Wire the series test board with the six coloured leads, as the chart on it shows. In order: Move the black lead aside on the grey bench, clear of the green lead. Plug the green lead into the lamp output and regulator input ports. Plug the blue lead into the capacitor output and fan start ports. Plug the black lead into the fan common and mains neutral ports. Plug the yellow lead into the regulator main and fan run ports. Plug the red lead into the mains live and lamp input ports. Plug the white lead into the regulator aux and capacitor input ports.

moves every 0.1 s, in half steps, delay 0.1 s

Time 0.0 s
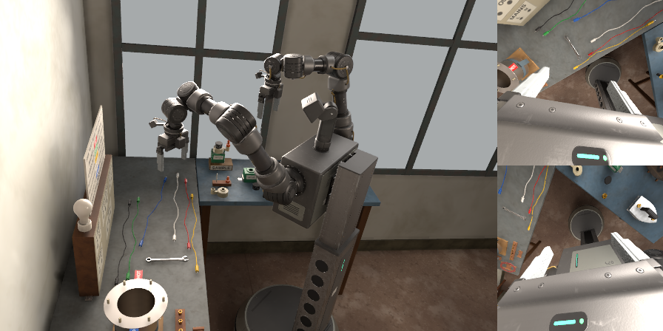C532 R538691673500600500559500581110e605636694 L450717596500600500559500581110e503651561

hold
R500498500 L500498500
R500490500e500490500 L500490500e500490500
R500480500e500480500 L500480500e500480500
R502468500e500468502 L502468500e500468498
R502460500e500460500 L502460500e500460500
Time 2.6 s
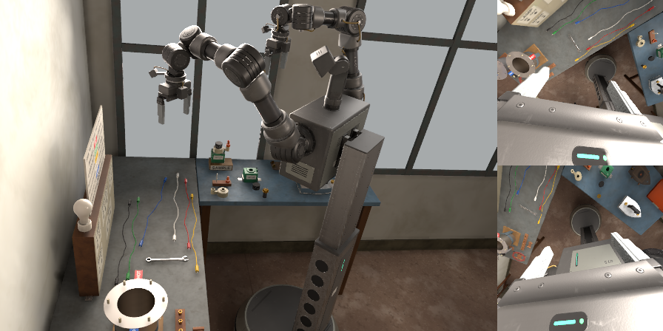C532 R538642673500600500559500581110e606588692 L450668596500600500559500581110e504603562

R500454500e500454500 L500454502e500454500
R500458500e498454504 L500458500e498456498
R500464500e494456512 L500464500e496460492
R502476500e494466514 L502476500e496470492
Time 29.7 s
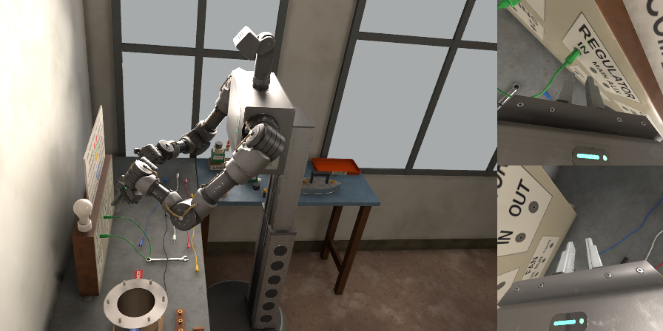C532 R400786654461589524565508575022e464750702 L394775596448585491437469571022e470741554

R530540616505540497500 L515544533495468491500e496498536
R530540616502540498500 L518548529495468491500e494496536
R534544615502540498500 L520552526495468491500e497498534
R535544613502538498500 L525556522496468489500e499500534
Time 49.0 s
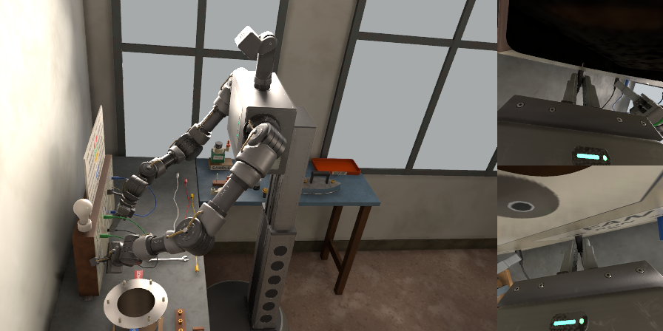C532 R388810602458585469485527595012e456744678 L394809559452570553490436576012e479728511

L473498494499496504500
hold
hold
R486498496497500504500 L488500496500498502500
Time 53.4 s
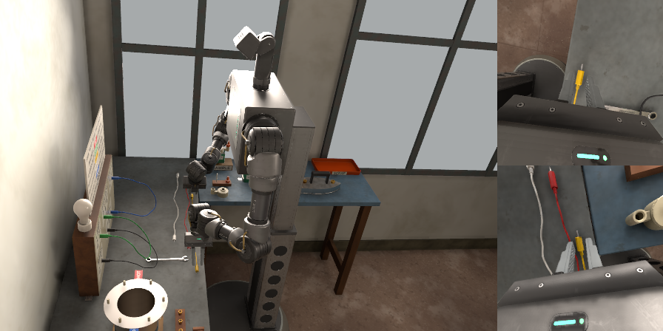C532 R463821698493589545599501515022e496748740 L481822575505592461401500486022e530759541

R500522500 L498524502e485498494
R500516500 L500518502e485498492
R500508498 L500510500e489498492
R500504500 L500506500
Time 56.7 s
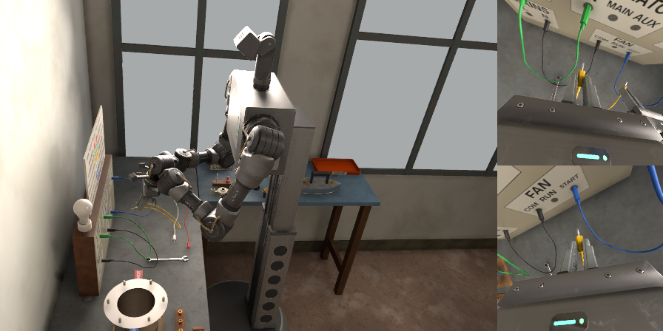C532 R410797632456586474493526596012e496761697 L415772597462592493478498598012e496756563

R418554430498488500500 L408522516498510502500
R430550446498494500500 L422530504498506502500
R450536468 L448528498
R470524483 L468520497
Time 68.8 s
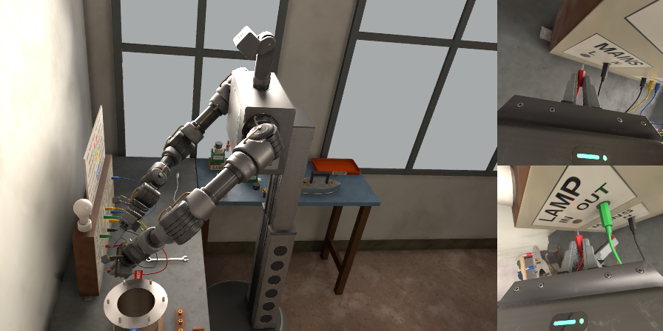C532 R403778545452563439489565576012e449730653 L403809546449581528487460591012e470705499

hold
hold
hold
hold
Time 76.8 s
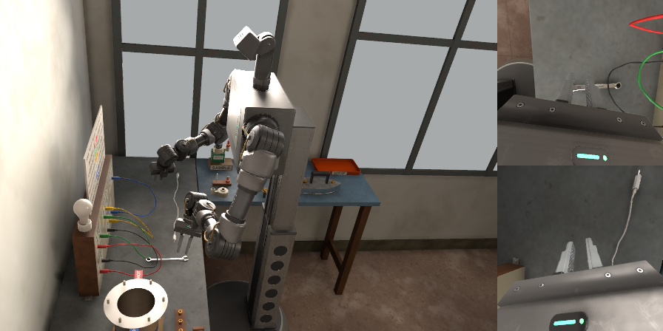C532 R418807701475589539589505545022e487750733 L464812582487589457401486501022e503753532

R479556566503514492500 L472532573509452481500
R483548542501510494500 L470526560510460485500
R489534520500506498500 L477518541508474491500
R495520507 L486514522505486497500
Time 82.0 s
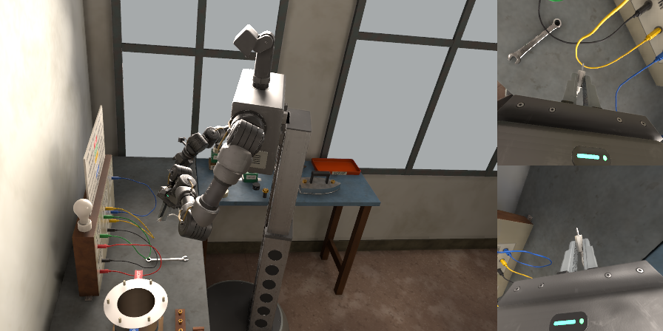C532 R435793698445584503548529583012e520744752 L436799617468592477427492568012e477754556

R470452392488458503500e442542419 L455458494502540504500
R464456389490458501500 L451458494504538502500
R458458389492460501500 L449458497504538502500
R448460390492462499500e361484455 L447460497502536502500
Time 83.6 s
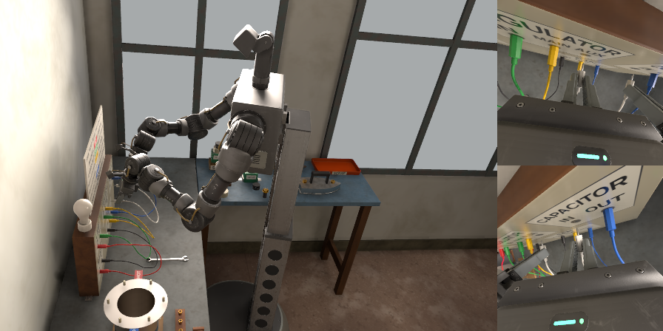C532 R389778639460581457486541590012e461736712 L393778613460591507485486598012e478755572

hold
hold
hold
R494500501500498498500 L492500499500500502500
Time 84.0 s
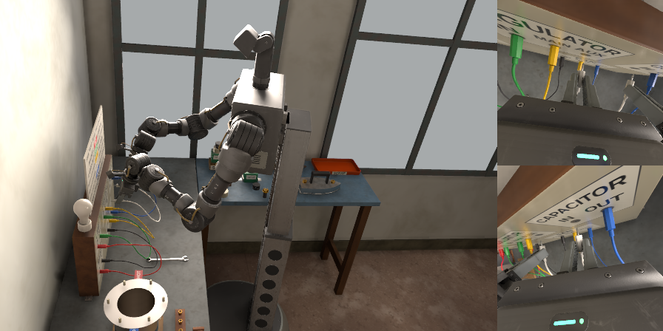C532 R389778640460581458486541590012e461736712 L393778613460591507485486598012e478755572

R488500499 L484500498
R484500498 L482500498
R486500497 L484500498498500500500
R486500497 L486498497
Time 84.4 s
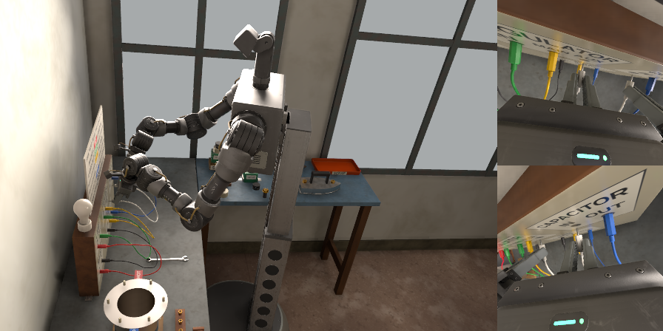C532 R387779639461582457486541590012e459734711 L390779612459591507485486598012e477755572

R486500499 L486498497
R484500498 L486500499
R480500498 L480500498
R476500496500500502500 L476500496500500502500
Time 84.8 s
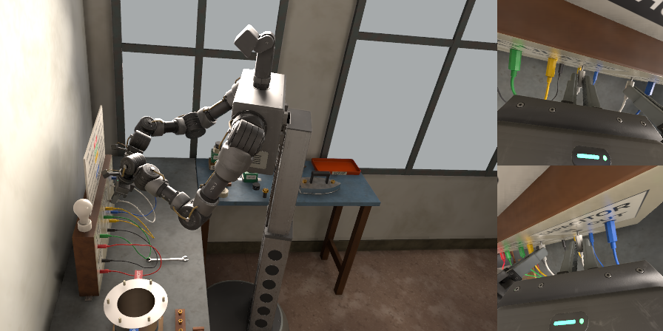C532 R384778639461582457486541590012e458733710 L388778612459591506485487598012e475754573

R476500496500502504500 L474500496500500504500
R474500496498502504500 L472500497501500506500
R472500497499504506500 L471500495
R470500497 L469500495501498506500
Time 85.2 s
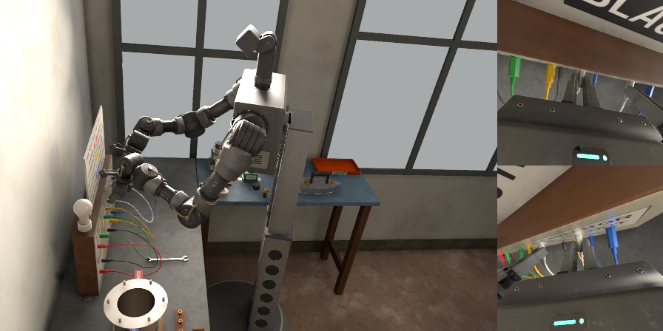C532 R382778639461581457485541590012e456732709 L386778611459591506486487598012e473753573

hold
hold
R486500499498502502500 L486500497502500504500
R498500500498500500510 L498500500502500500510
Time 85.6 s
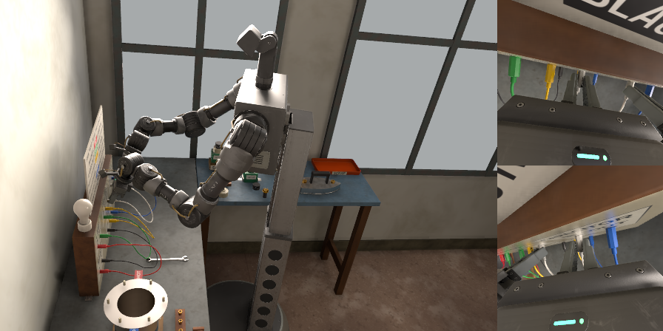C532 R382778639461582457486540590012e456731708 L386778611459591506486487598012e473753574

R500500502 L500500500
hold
hold
R504500498 L504498500
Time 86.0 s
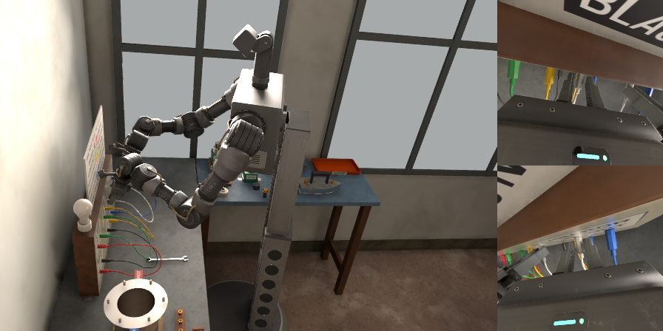C532 R382779639461581457486541590022e456732709 L385778611459591507486486598022e473753574

R508492501 L508492499
R511484511502500500500 L514482499
R513466531504500500500 L523462490498500502500
R515452551508498501500 L532444479
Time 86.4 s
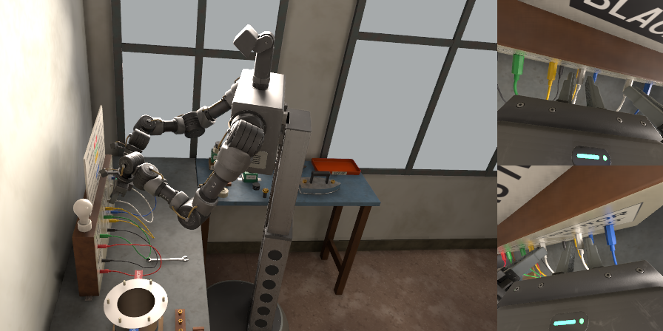C532 R384777640461582457485540590022e457732710 L387776611459591507486486598022e474754573

R521450578514496505500e493476555 L550436459494500503500
R533460595523496506500e491464581 L567442448492500503500e536514477
R551486600527498506500e499460599 L587460442490500503500
R571512590527498506500e509460602 L599480445490500503500
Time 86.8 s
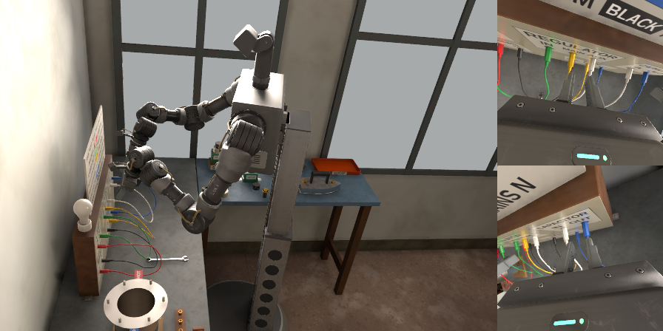C532 R389768656459585466483529594022e456728721 L398764603457590503486490599022e479755570

R588536578526500504500e519466593 L608498452490500503500
R596544565524502504500e517468577 L607510460490500501500
R602552555524504502500e511470557 L607520464492498501500
R599558545522504500500e504472538 L600526471492498501500
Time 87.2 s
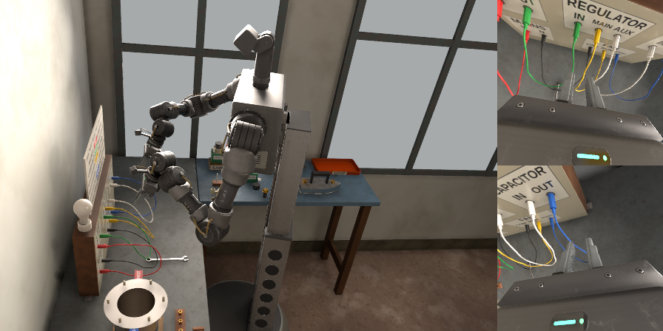C532 R406774670455588481482512598022e459721739 L419764594455589498487496599022e493759559

R579552533518504498500e498480516 L578530479494498499500
R558546521514504499500e492490503 L555530485494498499500
R529530511e496498498 L530524493
R511520505e502502498 L510514499
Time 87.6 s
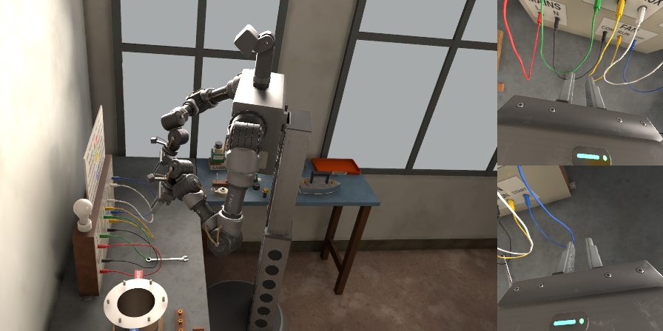C532 R420784676455589493485501599022e459718744 L433769590454589493485500599022e505759547

L500508500
hold
L502500500
hold
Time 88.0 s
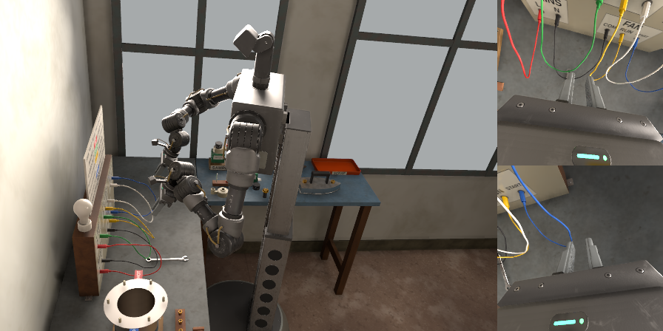C532 R421786677455589493485501599022e460718744 L434771590455589493485500599022e506759545

hold
hold
hold
hold
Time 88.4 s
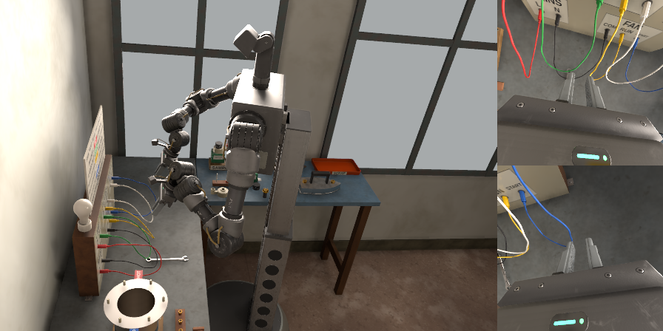C532 R421786677455589493485501599022e460718744 L434771590455589493485500599022e506759545

hold
L500500500
hold
hold
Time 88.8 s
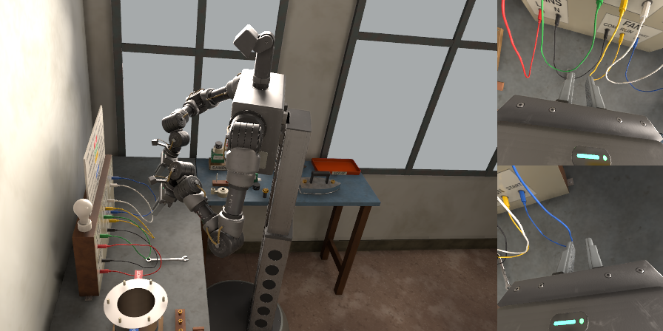C532 R421786677455589493485501599022e460718744 L434771590455589493485500599022e506759545

done
